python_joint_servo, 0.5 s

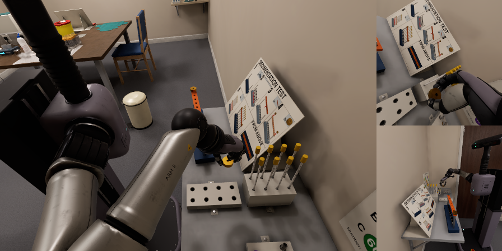R joints 135 77 62 135 -99 -68 48, 419 -169 1018, 0 0 -100, 98 21 0, 23, tips 13 22 105, 20 57 105, 5 59 105, -9 36 47. Torso joints 737. Base. Camera 310 -466 1437, 4 74 -67, 99 -14 -9
arm.servo_j([2.350, 1.344, 1.081, 2.354, -1.733, -1.194, 0.837])
arm.gripper.move(0.023)
arm.move_thumb(0.013, 0.022, 0.105)
arm.move_index(0.020, 0.057, 0.105)
arm.move_middle(0.005, 0.059, 0.105)
arm.move_ring(-0.009, 0.036, 0.047)
torso.move(0.737)
base.move(0.000, 0.000, 0.000)

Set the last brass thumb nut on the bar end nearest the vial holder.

arm.servo_j([2.362, 0.836, 1.225, 2.352, -1.633, -1.150, 1.251])
arm.gripper.move(0.008)
arm.move_thumb(0.013, 0.033, 0.102)
arm.move_index(0.020, 0.052, 0.104)
arm.move_middle(0.005, 0.053, 0.103)
